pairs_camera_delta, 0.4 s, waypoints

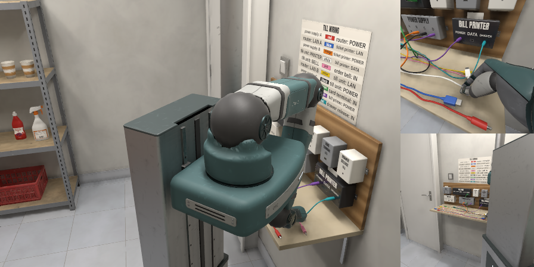R 303 303 1162, -13 47 87, 97 -13 21, 0, tips 14 41 125, 17 52 126, 6 45 65. Base. Camera 1664, -3 -91 -41

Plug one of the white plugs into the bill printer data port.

position x=+0 y=+4 z=+2 rotation rx=-0.1 ry=+0.0 rz=-0.2 grip=+1 thumb thumb_x=+1 thumb_y=+9 thumb_z=-3 index index_x=+1 index_y=-10 index_z=-3 middle middle_x=+0 middle_y=+0 middle_z=-1 | base forward=+0 left=+0 turn_left=+0.0
